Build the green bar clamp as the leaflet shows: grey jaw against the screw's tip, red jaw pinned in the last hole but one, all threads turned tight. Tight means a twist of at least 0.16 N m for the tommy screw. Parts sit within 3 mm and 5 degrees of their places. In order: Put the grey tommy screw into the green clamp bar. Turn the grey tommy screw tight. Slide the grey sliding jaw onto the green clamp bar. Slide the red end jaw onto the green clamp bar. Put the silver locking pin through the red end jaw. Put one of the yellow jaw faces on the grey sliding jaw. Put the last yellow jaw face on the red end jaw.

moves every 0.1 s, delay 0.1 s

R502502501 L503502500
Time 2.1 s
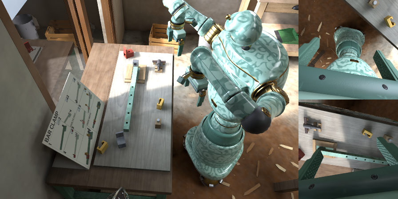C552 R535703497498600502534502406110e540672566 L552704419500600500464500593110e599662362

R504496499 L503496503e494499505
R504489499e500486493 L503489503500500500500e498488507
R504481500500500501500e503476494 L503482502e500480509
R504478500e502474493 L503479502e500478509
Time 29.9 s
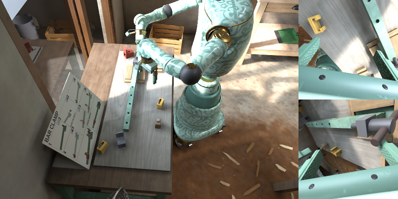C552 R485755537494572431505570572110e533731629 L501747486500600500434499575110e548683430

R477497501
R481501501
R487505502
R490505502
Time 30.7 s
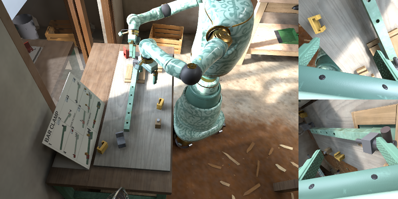C552 R476756537495572430506570571108e531727624 L501746486500600500434499575110e548683430

hold
hold
R497499502 L498501497501496500460
R498493502 L495502492502490501460
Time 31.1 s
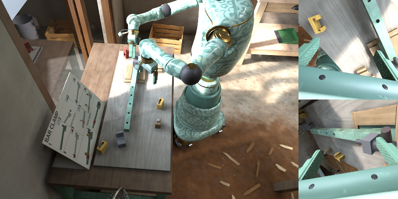C552 R476756537495572430506570571109e530727624 L501747485500600501432499574102e549683430

R500484503500500501500 L491503484503482502460
R504477503 L489504477505476502466
R508477510503500500500 L488505472506472503500
R511482520506499499500 L486506470506470504500
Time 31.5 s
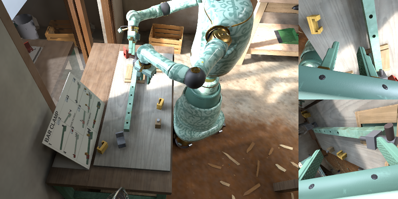C552 R477747540494573432506568573110e529723627 L495749474494600508409491542038e555687426

R514491534508499499500 L485505471506470504500
R517498546510500499500 L486505472506470503500
R519501551512500499500e509492538 L486505472506470503500
R520502552512499498500e511491537 L486505470506469504500
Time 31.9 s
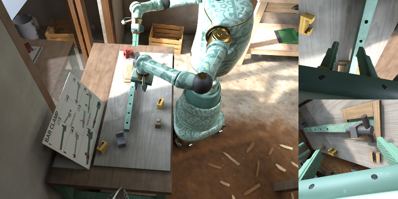C552 R483745557495582442507558581110e531719642 L490751463486598512401486502038e562690422

R520503552512499498500e513488536 L486505469505469504500
R520503554513500499500 L485505469505470503500
R520503554513500499500 L486505470506470504500
R520503554513499498500 L486506470506470504500
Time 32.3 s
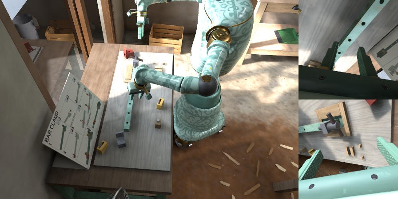C552 R492746583496591460507541591110e538714657 L483754448474596511414483451038e566691421

R519502553513499498500 L485505469506470504500
R520502553513500499500 L485505469506469504500
R520502554513500499500 L486505469505470503500
R520502554513499498500 L486505469505470503500
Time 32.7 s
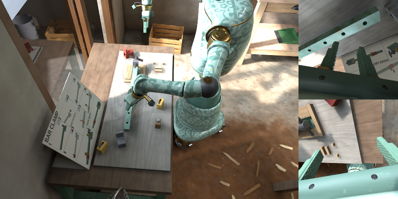C552 R500747606497597477508523597110e547706671 L476757434466594506446486417038e567693420

R519501554513500498500 L486505469506470504500
R519501553512500499500 L486505468506470504500
R519501551512500499500 L486505468505469503500
R517501547511500499500 L487505469505470503500e489499504
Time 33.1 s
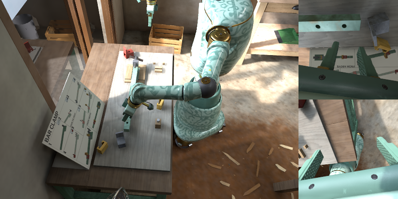C552 R508747628498600494508506599110e558700681 L470759420461592497490493401038e564694421

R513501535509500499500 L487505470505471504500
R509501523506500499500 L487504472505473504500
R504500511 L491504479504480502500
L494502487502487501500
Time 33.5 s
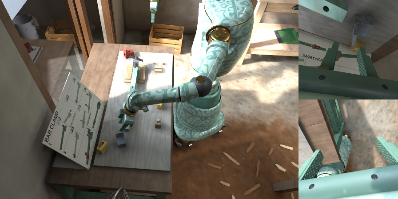C552 R511747636498600501508500600110e564697685 L466761410459591491522500403038e559694423

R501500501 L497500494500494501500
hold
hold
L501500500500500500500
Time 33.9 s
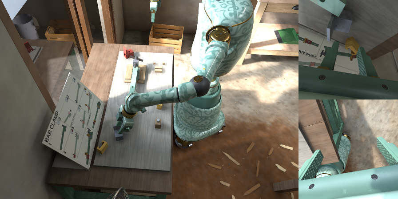C552 R511747636498600501508499600110e564697685 L466761408459591488528500404038e559695424

hold
L499499504
L496499510
L493499519
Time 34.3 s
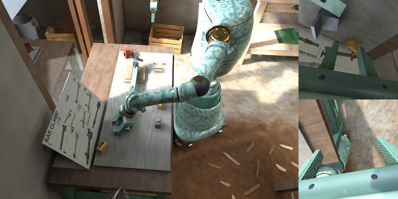C552 R511747636498600501508499600110e564697685 L464761411459591489528500404038e558695424

L490500525
L491500523
L494499517
L497499509
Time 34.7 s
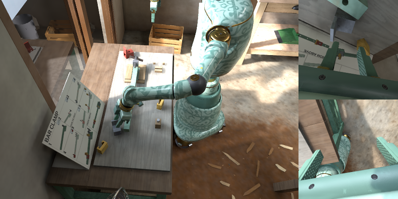C552 R511747636498600501508499600110e564697685 L461761419459591488528500404038e555695426

hold
hold
L498500506
L496499513500499499500
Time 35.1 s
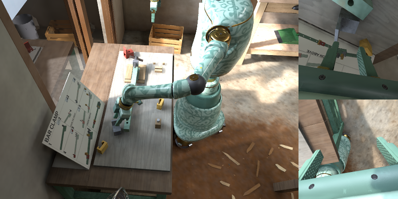C552 R511747636498600501508499600110e564697685 L460761421459591489528500404038e554695426

L494499516
L495499515
L497500509
hold
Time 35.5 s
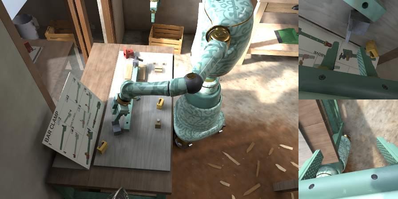C552 R511747636498600501508499600110e564697685 L458761427460591488528500404038e551695428

hold
hold
L501502500
L501505500
L501511500
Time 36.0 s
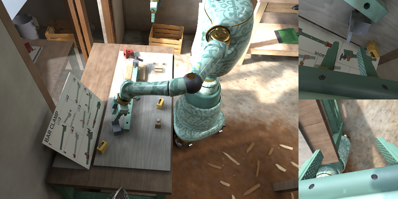C552 R511747636498600501508499600110e564697685 L458763427460591488529500404038e551695428

L500515500
L500517500
L500516500
L501513501
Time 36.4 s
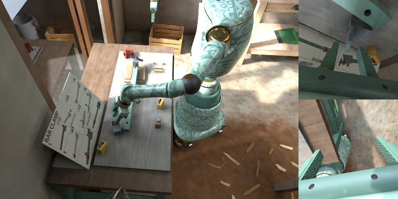C552 R511747636498600501508499600110e564697685 L458770427460591488528500404038e550698429

L501507500
L501503500
hold
L500499500500501500500
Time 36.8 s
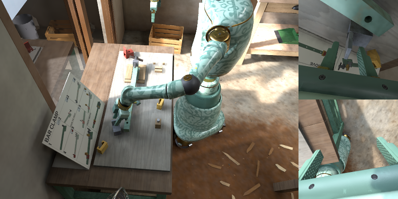C552 R511747636498600501508499600110e564697685 L458772427460591488529500404038e549699429

L500499500500501500462
hold
hold
hold
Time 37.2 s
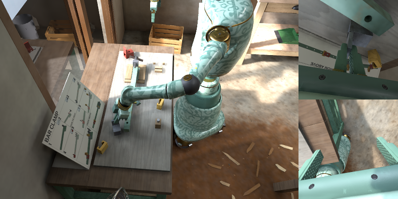C552 R511747636498600501508499600110e564697685 L458772427460591489528500404007e549699429

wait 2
L501495500
L501489500
L500477500
L501469500
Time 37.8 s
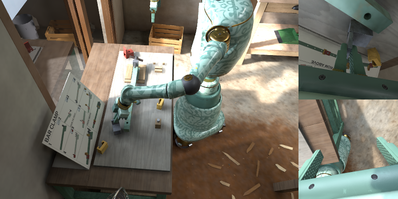C552 R511747636499600501508499600110e564697685 L458766427461591489528500404007e550697428

L503467497500502501500
L507471492500504501500
L513479486500508500500
L519487480500512500500
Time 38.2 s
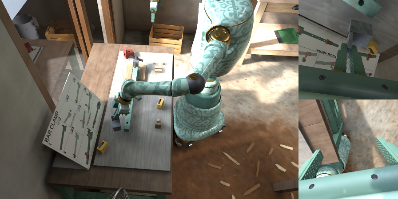C552 R511747636499600501508499600110e564697685 L461756424460591491521500402007e556693425

L523494476500515501500
L525499473500516501500
L521505476500513500500
L516511483500510500500
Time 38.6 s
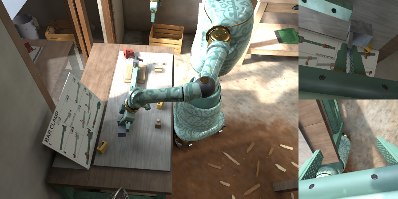C552 R511747636498600501508499600110e564697685 L471757412458591502498501400007e566694421

L509518491
L504521497499502500500
L502518504
L502512508
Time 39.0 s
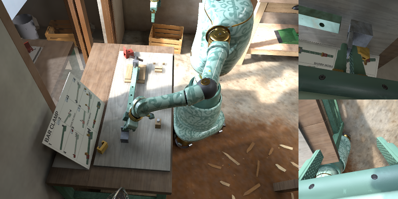C552 R511747636499600501508499600110e564697685 L473765412458591503495501400007e566695421

L502506508
L501502506
L501500504
hold
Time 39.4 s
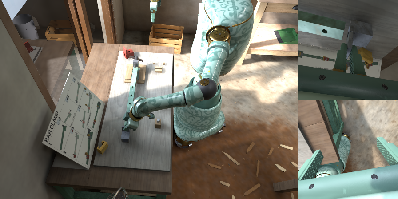C552 R511747636498600501508499600110e564697685 L473767414458591503495501400007e566696421

hold
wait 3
L500497500
hold
hold
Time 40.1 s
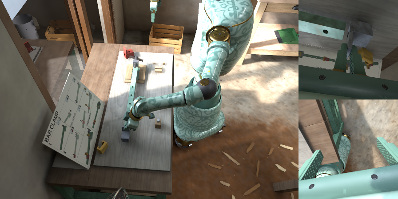C552 R511747636498600501508499600110e564697685 L473767414458591503495501400007e566696421

hold
L501498502
L501498505
L501497507
L501497510
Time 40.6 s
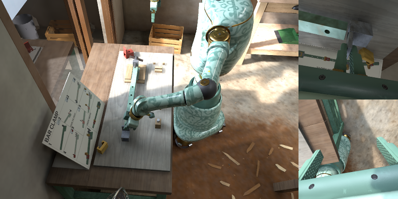C552 R511747636498600501508499600110e564697685 L473767416458591503495500400007e566696421

L501498516
L502498523
L503498531
L503498539501500500500e499496500
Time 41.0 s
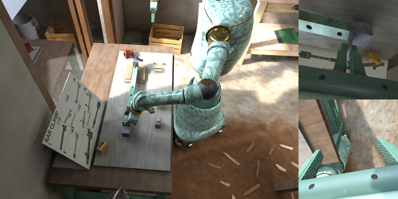C552 R511747636499600501508499600110e564697685 L474767427458591502495500400007e567696421

L504498543
L504498544
L504498545
L504498545
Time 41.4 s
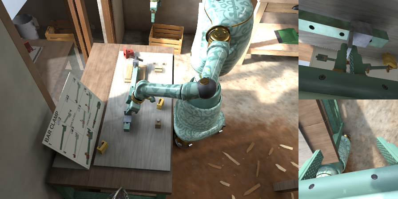C552 R511747636499600501508499600110e564697685 L475766446459591503495501400007e565695421

L503498544
L503498544
L503497544e484499507
L503497544e481498509
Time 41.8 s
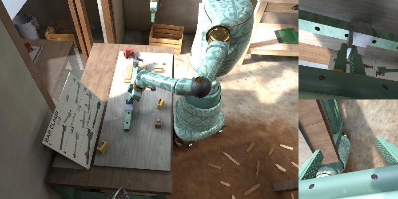C552 R511747636498600501508499600110e564697685 L476766463459591503495501400007e558695424

L503497544e479498511
L503497544
L503497545
L503497545
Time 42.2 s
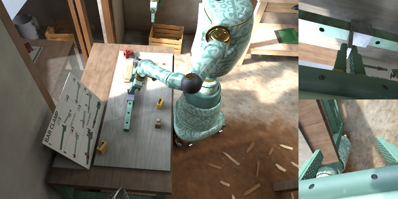C552 R511747636498600501508499600110e564698685 L477766484459591503495501400007e548695430

L504497545500500501500
L503497544
L503497544
L503497544
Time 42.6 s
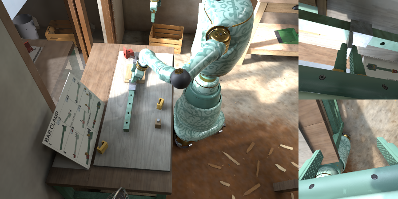C552 R511747636498600501508499600110e564698685 L478766501459591503495501400007e537697439

L502497544e475498528
L502497543
L501497538
L501496531
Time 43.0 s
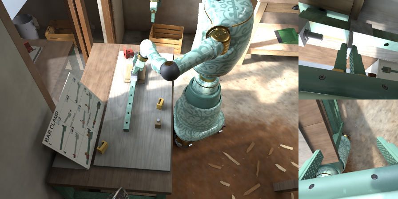C552 R511747636498600501508499600110e564698685 L480766521460591503495501400007e527697451

L500496522
L500496515
L499496510
L499497506
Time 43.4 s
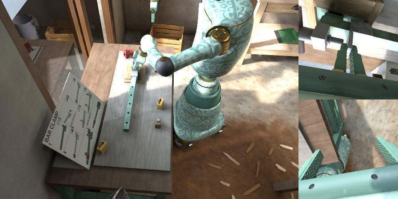C552 R511747636498600501508499600110e564698685 L480766527460591503495501400007e523698457

hold
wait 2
L498497501
L498497502
hold
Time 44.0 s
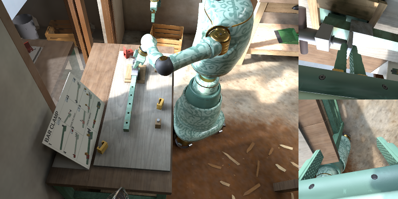C552 R511747636498600501508499600110e564698685 L480766528459591503495501400007e523698458

hold
L499498500500500501517
L500498500500500500500
hold
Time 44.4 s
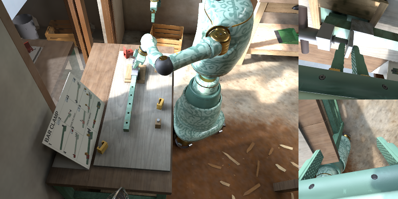C552 R511747636498600501508499600110e564698685 L480766528459591503495501400024e522697458

L500499498
L500492498
L500485499500499500500
L499481504502494499500
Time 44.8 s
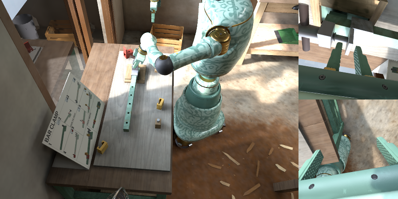C552 R511747636498600501508499600110e564698685 L480763528459591503496501400024e523696458

L498483509504488497513
L495489514506481496500
L492497518508476495500
L492500521509473494500
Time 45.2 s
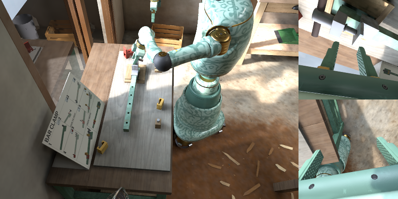C552 R511747636498600501508499600110e564698685 L478758534464593501522509403037e520696464

L492500521509473494500
L492500521509473495500
L493500521509473495500
L492500522510472495500
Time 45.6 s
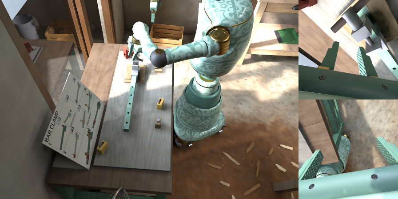C552 R511747636498600501508499600110e564698685 L474758543473596501560518422037e516700475

L492500522510473495500
L492500522509473495500
L492499522509473495500
L492499522509473495500
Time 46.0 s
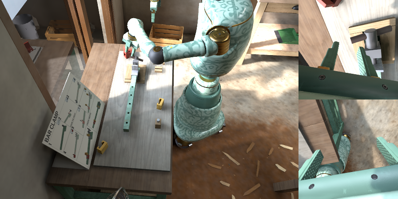C552 R511747636498600501508499600110e564698685 L470758554481598505590519462037e515704485

L492500522509473495500
L491499522510473495500
L491499522510473495500
L492499522509473495500
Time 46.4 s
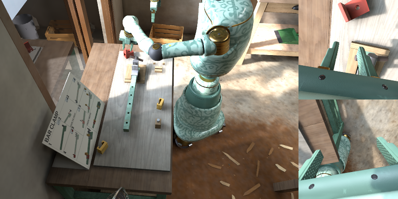C552 R511747636498600501508499600110e564698685 L466759563486598512599513504037e515707495

L491499523509473495500
L491499523510473495500
L491500522510474496500
L493505518508479497500
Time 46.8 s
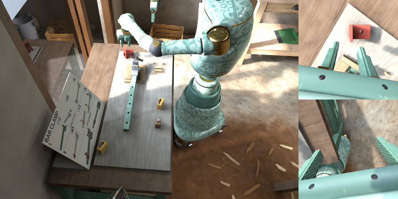C552 R511747636498600501508499600110e564698685 L463759572488597519592503539037e516709506

L495510513505485497500
L497513507503492499500
L499512502
L500507499
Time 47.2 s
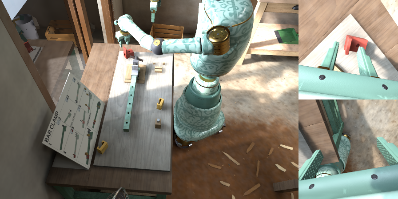C552 R511747636498600501508499600110e564698685 L461764576488597522585499552037e518712510

L500502499500500500500
hold
hold
L501501500
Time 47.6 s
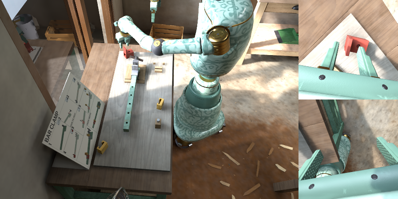C552 R511747636498600501508499600110e564698685 L461765576488597522585499552037e518713510

L501505500
L501511500
L502516501
L502518501500500501500
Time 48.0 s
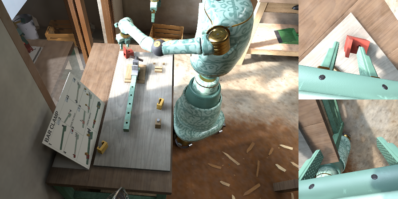C552 R511747636498600501508499600110e564698685 L462769576488597522585499552037e518715511

L502517500
L501512500
L501508500
hold
